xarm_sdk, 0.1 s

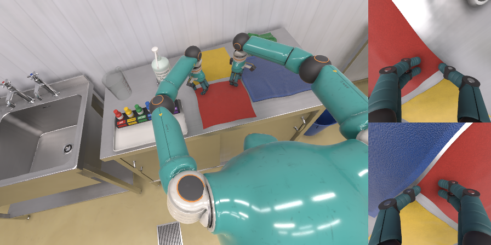R 592 -100 917, 0 0 -100, -71 70 0, 34, tips 0 -27 145, 12 25 146, -12 25 146. L 597 110 918, 1 -1 -100, 70 71 0, 35, tips 0 27 146, 12 -25 147, -12 -25 147. Base. Camera -52 177 1665, 53 6 -85, -18 -97 -18
right.set_servo_cartesian([592.0, -99.8, 917.0, -180.0, 0.2, -134.7])
right.set_gripper_position(232)
right.move_thumb(0.0, -26.7, 145.0)
right.move_index(11.5, 24.7, 146.2)
right.move_middle(-11.5, 24.7, 146.2)
left.set_servo_cartesian([596.9, 110.2, 917.5, 180.0, 0.5, 135.6])
left.set_gripper_position(234)
left.move_thumb(0.0, 26.5, 145.6)
left.move_index(11.5, -25.4, 146.6)
left.move_middle(-11.5, -25.2, 146.5)
base.move(0.0, 0.0, 0.0)

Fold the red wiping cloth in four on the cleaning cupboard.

right.set_servo_cartesian([592.0, -99.8, 913.0, -180.0, 0.2, -134.7])
right.set_gripper_position(233)
right.move_thumb(0.0, -27.0, 145.1)
right.move_index(11.5, 24.4, 146.1)
right.move_middle(-11.5, 24.4, 146.1)
left.set_servo_cartesian([596.9, 110.2, 914.5, 180.0, 0.4, 135.6])
left.set_gripper_position(237)
left.move_thumb(0.0, 27.0, 146.0)
left.move_index(11.5, -25.3, 146.6)
left.move_middle(-11.5, -25.4, 147.0)
base.move(0.0, 0.2, 0.0)
